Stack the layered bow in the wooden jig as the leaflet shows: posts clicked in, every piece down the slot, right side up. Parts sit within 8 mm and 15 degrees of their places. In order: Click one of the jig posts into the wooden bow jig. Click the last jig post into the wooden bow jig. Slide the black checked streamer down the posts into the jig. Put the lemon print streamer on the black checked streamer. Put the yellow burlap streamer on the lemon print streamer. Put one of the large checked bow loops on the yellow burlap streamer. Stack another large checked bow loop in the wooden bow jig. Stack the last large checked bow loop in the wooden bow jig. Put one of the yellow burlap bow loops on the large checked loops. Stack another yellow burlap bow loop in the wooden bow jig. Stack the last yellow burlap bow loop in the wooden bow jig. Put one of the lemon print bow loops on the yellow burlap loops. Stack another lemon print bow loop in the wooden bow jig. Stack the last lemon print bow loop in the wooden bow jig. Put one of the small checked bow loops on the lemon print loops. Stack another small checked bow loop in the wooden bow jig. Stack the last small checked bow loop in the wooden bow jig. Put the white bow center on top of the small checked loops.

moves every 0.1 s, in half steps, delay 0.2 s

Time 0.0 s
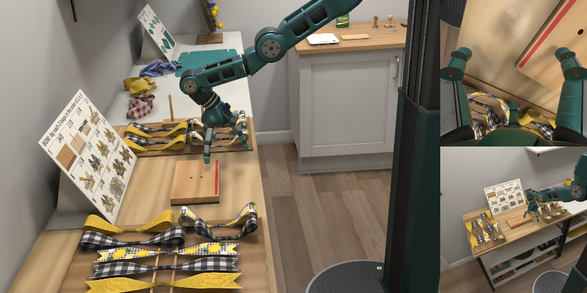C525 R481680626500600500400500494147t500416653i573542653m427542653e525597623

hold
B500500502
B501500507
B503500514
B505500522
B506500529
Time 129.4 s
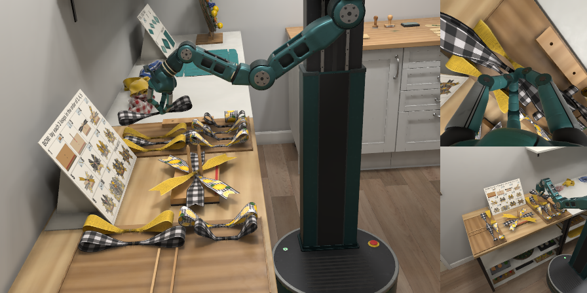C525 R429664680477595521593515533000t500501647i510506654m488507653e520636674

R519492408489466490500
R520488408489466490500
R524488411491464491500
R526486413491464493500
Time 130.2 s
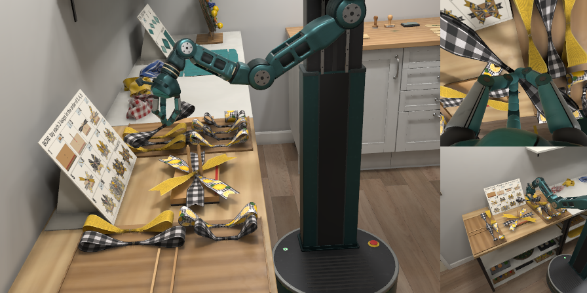C525 R438659641485599499567511573000t500501647i510506654m489507653e518632664

R538480427493464495500
R537480429492464497500
R539480431492464497500
R539480435492466497500
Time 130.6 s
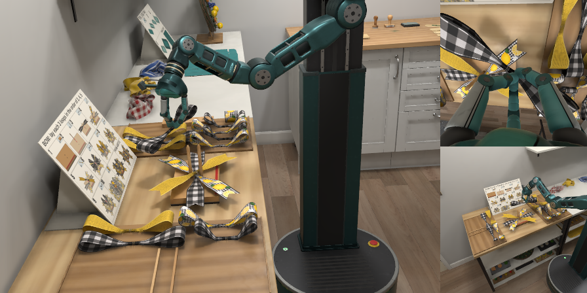C525 R446655625490599490545513588000t500501647i510506654m489507653e518630659

R540480437490464498500
R542484440490464498500
R543498444492466499500
R540516452494470499500
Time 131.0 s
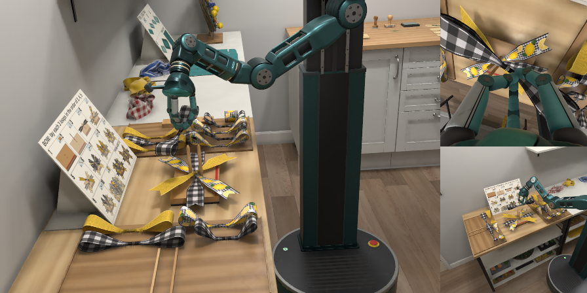C525 R455652611495598482521519596000t500501647i510506654m489507653e518628654

R530518466494476499500
R518506478496486499500
R507500491498494500500
hold
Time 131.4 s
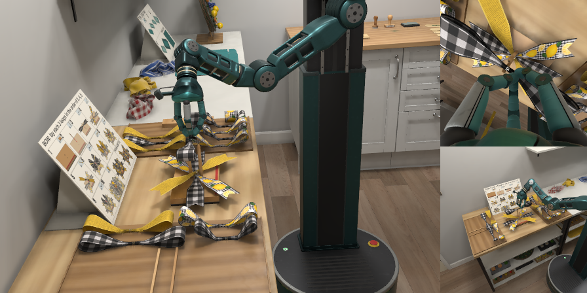C525 R462653601499597477502523597000t500501647i510506654m489507653e520629650

hold
hold
R502500500496500501500
R502500502491500503500
R502500502490498502500
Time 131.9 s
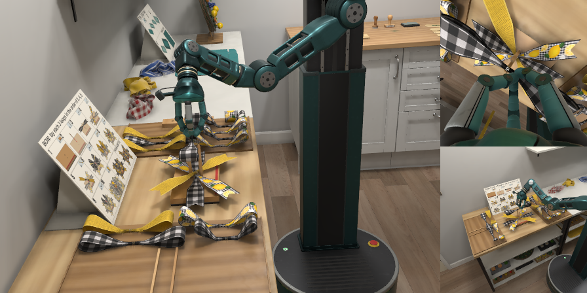C525 R463653601500597477500523597000t500501647i510506654m489507653e520629650

R502498502490498502500
R502498502
hold
hold
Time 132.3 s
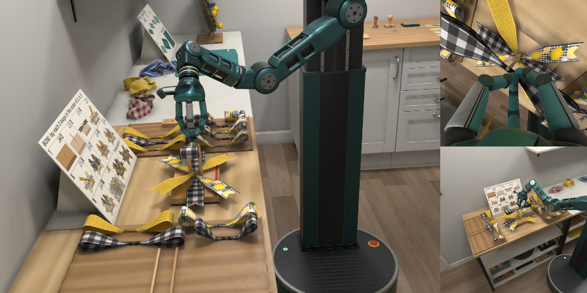C525 R463653601498596470499530596000t500501647i510506654m489507653e521632652

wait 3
R502500498
hold
hold
R500500500
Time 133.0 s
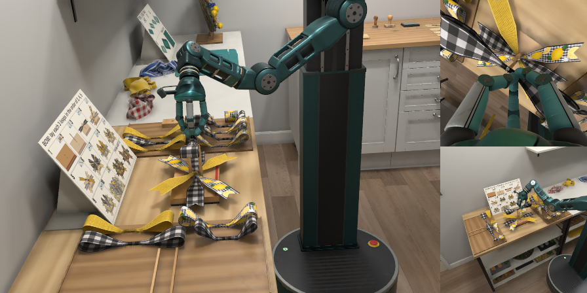C525 R463653601498595470499530595000t500501647i510506654m489507653e521632652

hold
R500502500
R500508500
R500516498500502500500
R500524498
R500532498
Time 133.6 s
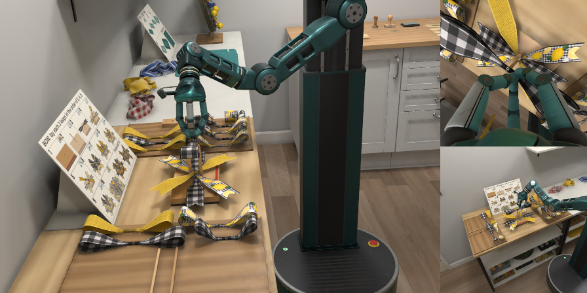C525 R463654601498595470499530595000t500501647i510506654m489507653e521633652

R500544500
R500554500
R500558500
R502556500
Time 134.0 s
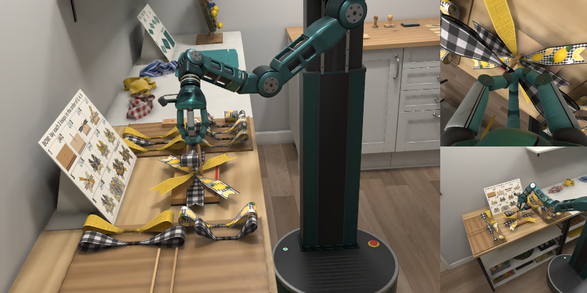C525 R463661600498595470500530595000t500501647i510506654m489507653e523635653

R500550500
R500544500
R500536500
R500524500
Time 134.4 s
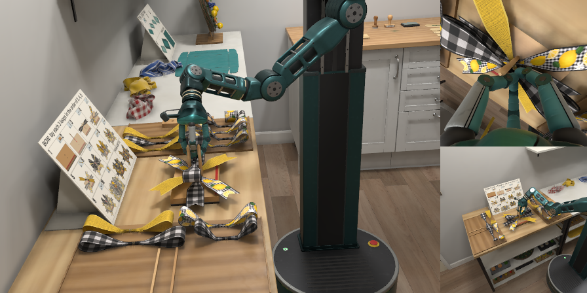C525 R463673600498595470500530595000t500501647i510506654m489507653e526639653

R500514500
R502508500
hold
hold
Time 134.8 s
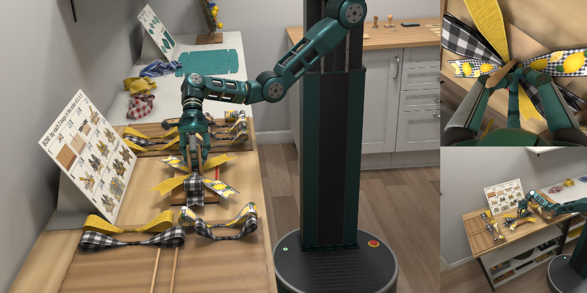C525 R463678600498595470500530595000t500501647i510506654m489507653e527640654

hold
Rt500508494i472484478m527485480
Rt500499499i483490487m517490488
Rt500487503i498499495m503498496
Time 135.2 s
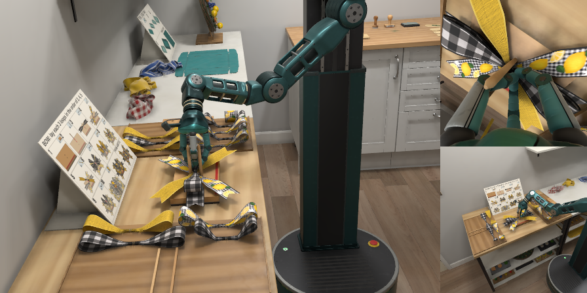C525 R463679600498595470500530595000t500501647i510506654m489507653e527640654

Rt500482505i506503498m496502499
Rt500483505i506504499m495503500
Ri507504501m494503501
Ri503502501m497502501
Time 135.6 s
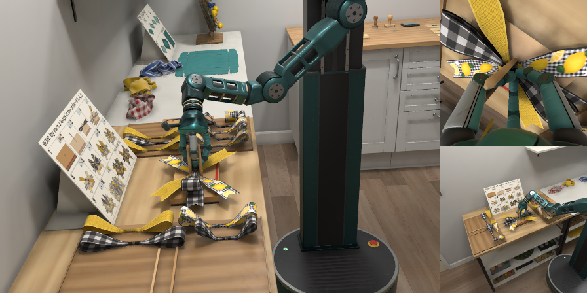C525 R463679600498595470500530595007t500491650i511506652m488507652e527640654

hold
hold
hold
R500500500m501500500
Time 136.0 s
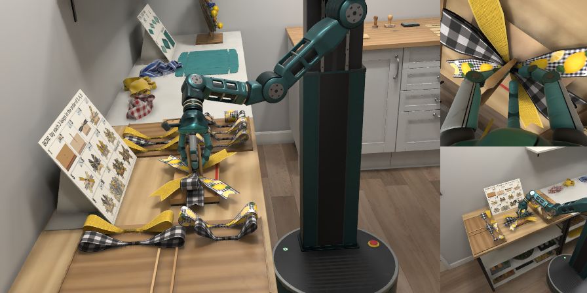C525 R463679600498595470500530595021t500481652i517510652m484510653e527640654

hold
hold
hold
hold
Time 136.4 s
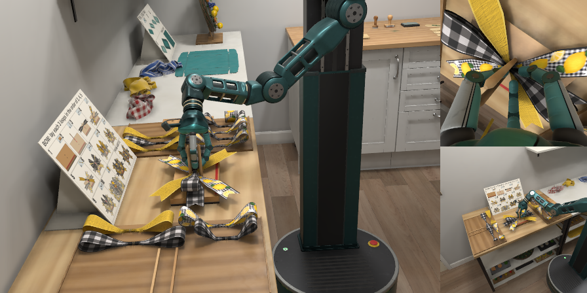C525 R463679600498595470500530595021t500481652i516509652m484509653e527640654

hold
R499486504
R499470508
R500446514
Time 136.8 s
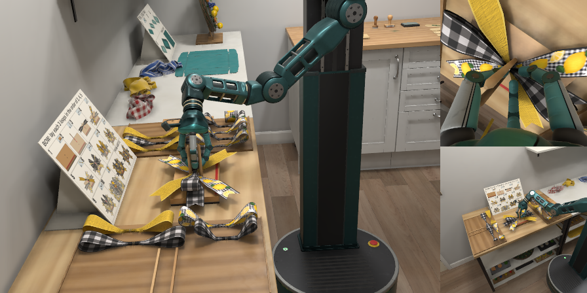C525 R463679600498595470500530595020t500481652i516509652m484509653e527640654

R501426518
R497410522499498504500
R486406522500496510500
R465410519506490527500
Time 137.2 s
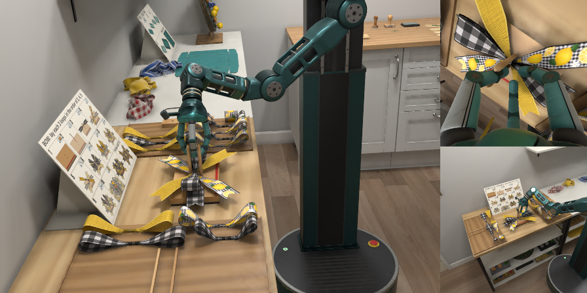C525 R463668603497595470500530595020t500481652i516509652m484509653e525639654

R441418515511482544500
R425450511515476559500
R418480507518472568500t500498500i501501500m498501500
R418492503521468570500
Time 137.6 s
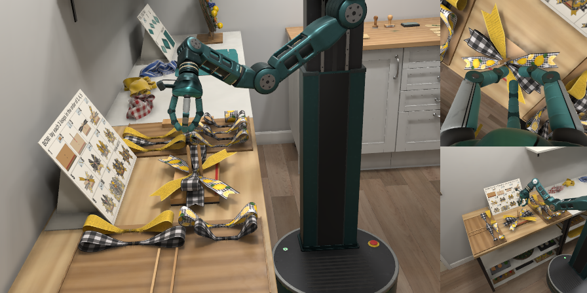C525 R455649607481594472487526596020t500481652i516509652m484509653e520632655

R423488502523468570500
R431482501528466569500
R438478498530464567500
R446472494532462566500
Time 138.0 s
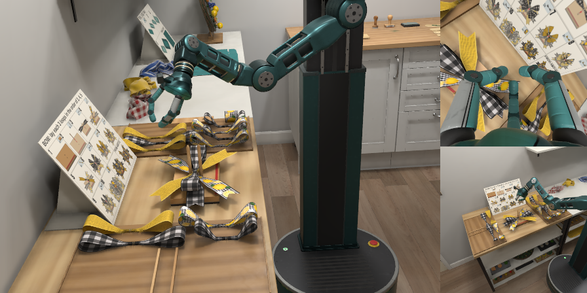C525 R437645609443579477460498591023t500479652i517510653m483510653e519630654

R455472491533462564500
R464472486535462562500
R471474481537460560500
R479478477542458557500
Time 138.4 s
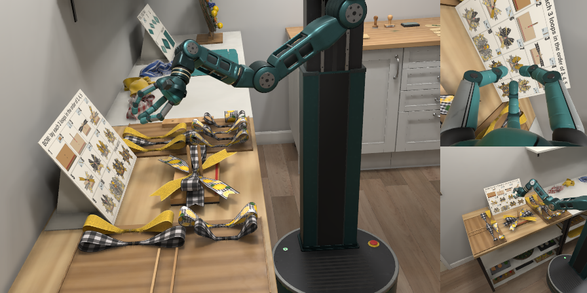C525 R425639607418550472448456573024t500479652i517510653m482510653e520631653

R488482476544458555500
R494486473544458553500
R500494472545458552500
R507500471547456548500
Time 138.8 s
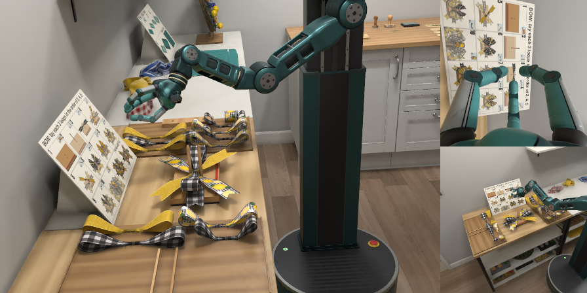C525 R419634603413524457458418539024t500479652i517510653m482510653e520631652

R513506472549456546500
R516512474550456544500
R520522477552456543500
R521528481554454541500
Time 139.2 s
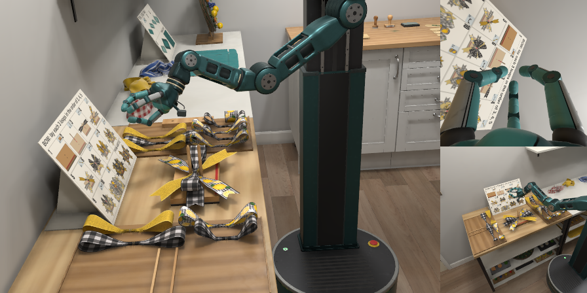C525 R421633596424512436486401498024t500479652i517510653m482510653e521632651

R523534485555454539500
R524540490555454537500
R525548496558454533500
R526550504558454531500
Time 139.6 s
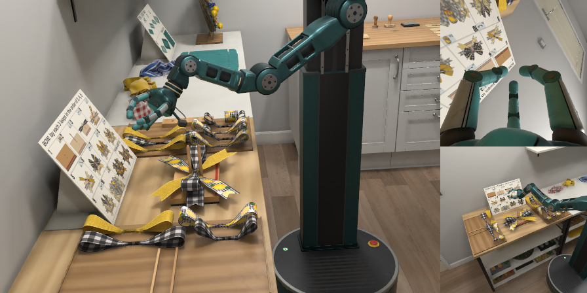C525 R425639591444520420522410462024t500479652i517510653m482510653e521632651

R523552510558454529500
R521556520560454528500
R518554527560456528500
R515554535561456526500
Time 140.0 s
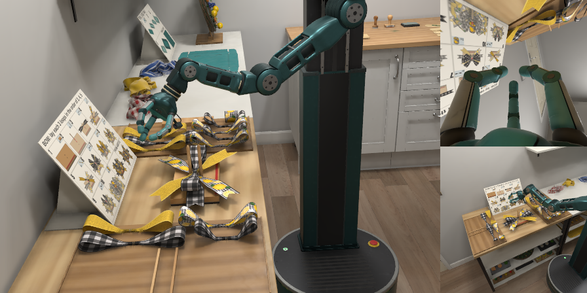C525 R431651592465545418557440443024t500479652i517510653m482510653e522632650

R512554540563454524500
R507548548566456520500
R503544555566456520500
R501536561566456518500
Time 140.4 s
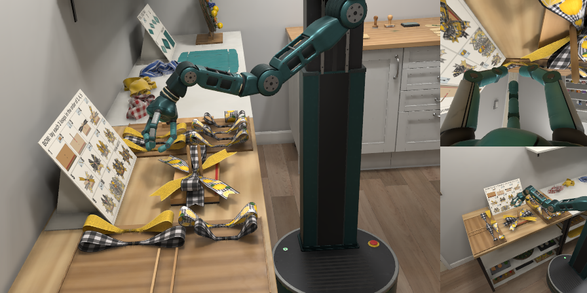C525 R435663599479573435584479449024t500479652i517510653m482510653e522632649

R498532564564458516500
R494522564563460514500
R493516560559464511500
R493508543543474509500
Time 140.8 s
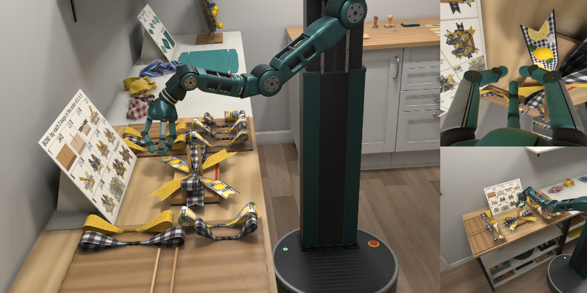C525 R435672613483594470597510476024t500479652i517510653m482510653e523633648

R494504525525484506500
R498502512512492502500
R499500504504498501500
hold
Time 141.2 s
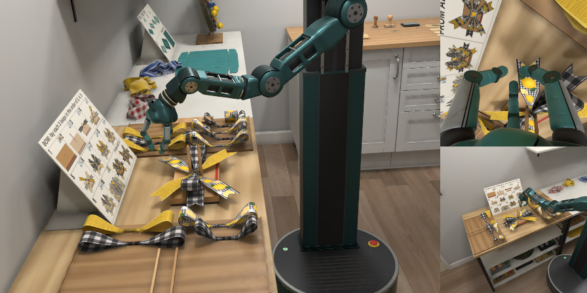C525 R433674623480598498598520501024t500479652i517510653m482510653e523633648

hold
hold
B505500500
B513500500
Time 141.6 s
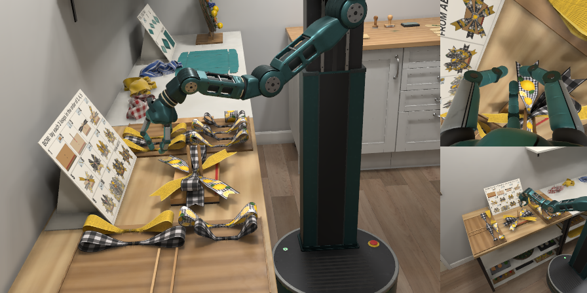C525 R433674624479598499598521503024t500479652i517510653m482510653e523633648

B523500500
B533500499
B542500499
B549500498
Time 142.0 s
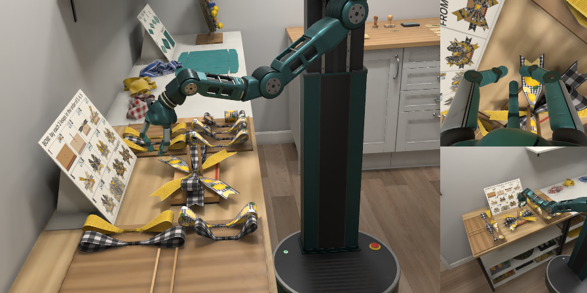C525 R433674618479598499598521502024t500479652i517510653m482510653e523633643

B555500498
B562500498
B566500498
B569500498
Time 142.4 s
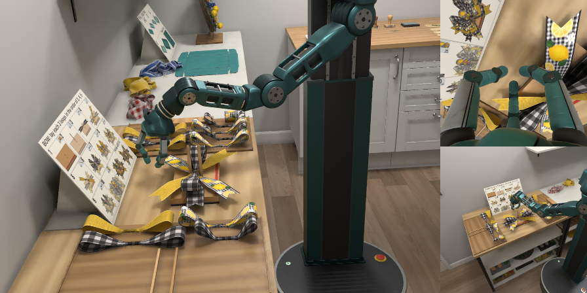C525 R433674596479598499598521502024t500479652i517510653m482510653e523633623

B571500498
B571500498
B569500497
B567500497
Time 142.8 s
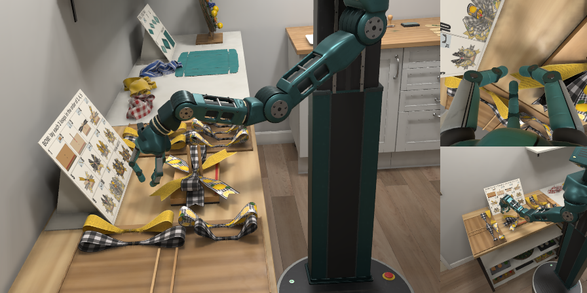C525 R433674567479598499598521502024t500479652i517510653m482510653e523633594

B563500498
B558500498
B551500498
B544500499
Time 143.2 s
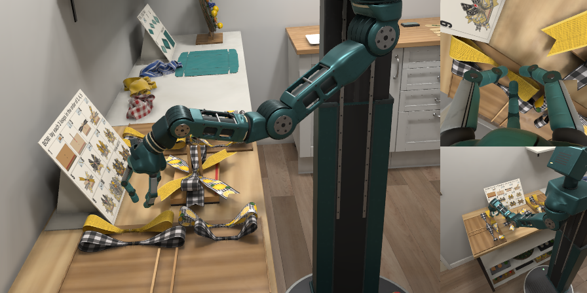C525 R432674540479598500598521501024t500479652i517510653m482510653e523633566

B536500499
B527500499
B517500499
B507500500
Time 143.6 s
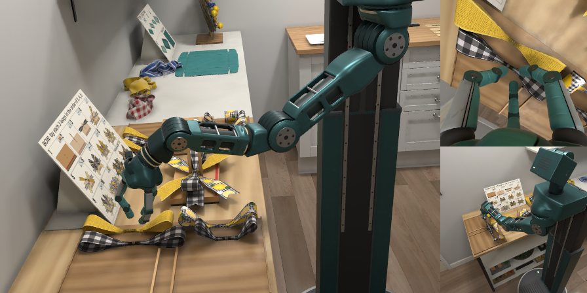C525 R432674523479598500598521501024t500479652i517510653m482510653e522633547

hold
hold
hold
hold
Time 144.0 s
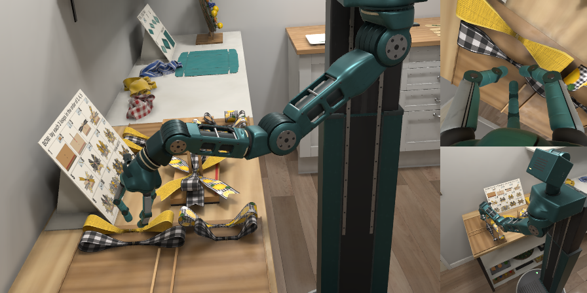C525 R431674521479598500598521500024t500479652i517510653m482510653e522633543

hold
hold
hold
hold
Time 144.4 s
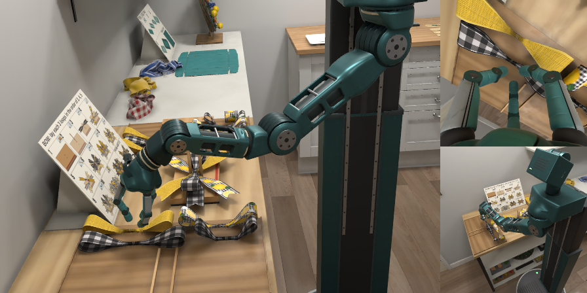C525 R432674521479598500598521500024t500479652i517510653m482510653e522633543

R498508498
R499518494500502500500
R499524492
R499530494
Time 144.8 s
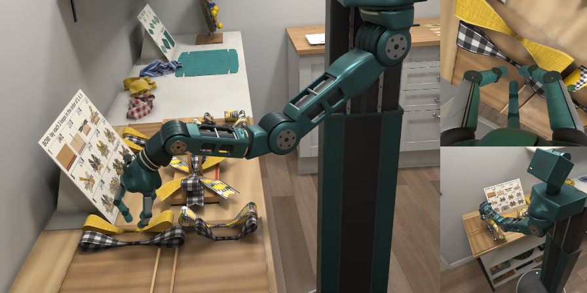C525 R431676521479598500598521500024t500479652i517510653m482510653e522633543

R498536498
R500542500
R500540500
R500534500t500503500i497499500m503498500
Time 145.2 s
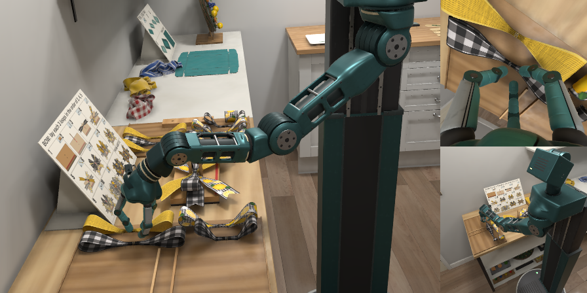C525 R431682519480598500598520500024t500479652i517510653m482510653e522633542

R500520500t500505500i496497500m505497500
R500512502
Rt500505500i495497500m505497500
R500502500t500505500i495497500m505497500
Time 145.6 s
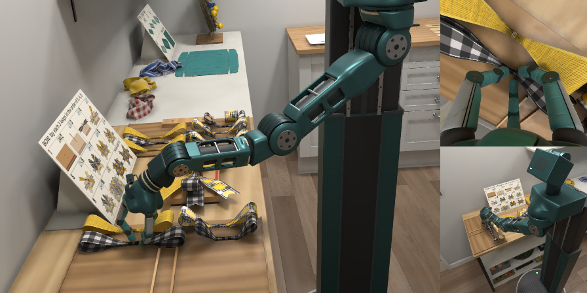C525 R431689519479598500598521500018t500483652i515509653m485509653e522633542

Rt500505500i495497500m505497500
Rt500505500i495497499m506497499
Rt500505500i494496499m507496499
Rt500505500i493496499m507496499
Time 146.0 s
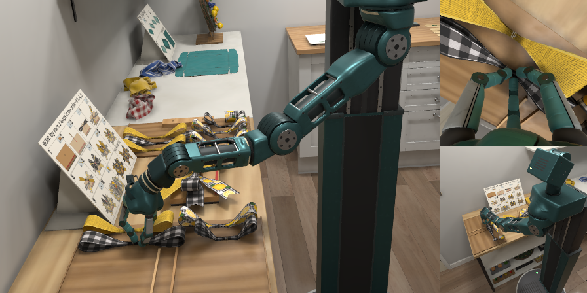C525 R431689520479598500598521500009t500488652i512507654m489507654e522633542

Rt500505500i497498499m503499499
Rt500504497i490495494m509495494
Rt500510493i481489487m519489487
Rt500516488i473484479m527484479
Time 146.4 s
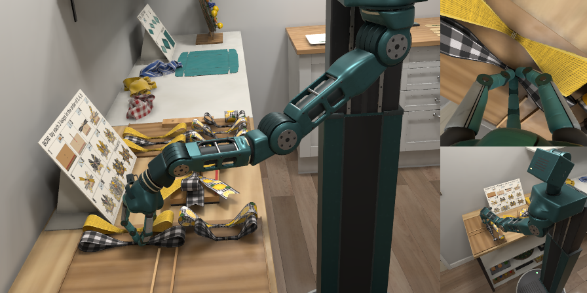C525 R431688520479598500598521500003t500494653i511506655m490506655e522633542

Rt500516489i470483477m530483477
Rt500512492
Rt500509494
hold
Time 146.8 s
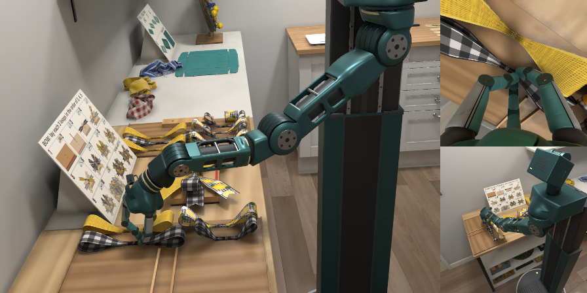C525 R431689520479598500598521500001t500502647i511506654m490506654e522633542

hold
R500498500
R500490500
R500478500
R502466500
R502458500
R500454500
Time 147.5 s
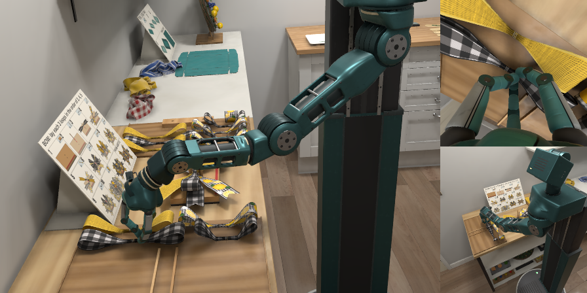C525 R431686520479598500598521500001t500502647i511506654m490506654e522633542

R499456504500502500500
R500460512502504500500
R502468529502508500500
R501474545502512500500
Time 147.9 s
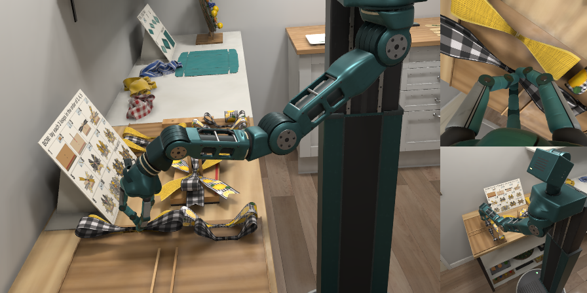C525 R431676520479598500598521499001t500502647i511506654m490506654e522633542

R503480557504516499500
R506482564504516499500
R510482566504518501500
R512482565504518501500
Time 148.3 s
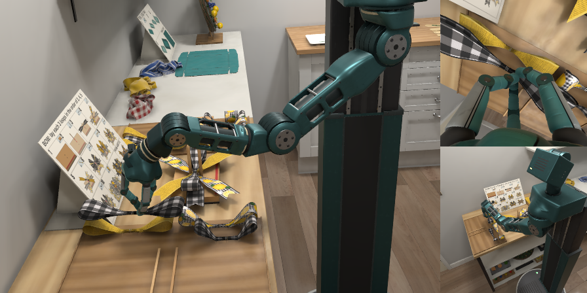C525 R432671530479598504597521490001t500502647i511506654m490506654e522634545

R514480565502520498500
R516482565502520498500
R518482564502520500500
R521482562502520500500
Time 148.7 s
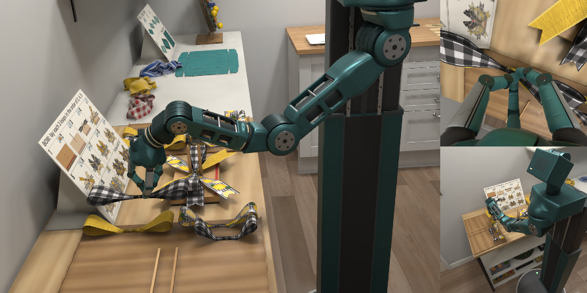C525 R434667544480598508595521477001t500503647i510506654m490506654e523637550

R523484560502520500500
R525484559502520498500
R529482559502522498500
R531482558500522500500
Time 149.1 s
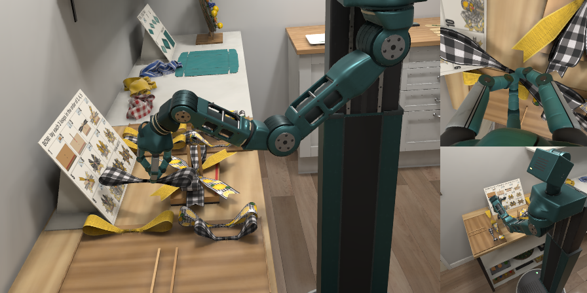C525 R439664558481597512591522464001t500503647i510506654m490506654e524640554

R532484556500522500500
R532484554500520500500
R536486552500520500500
R539488551498522500500
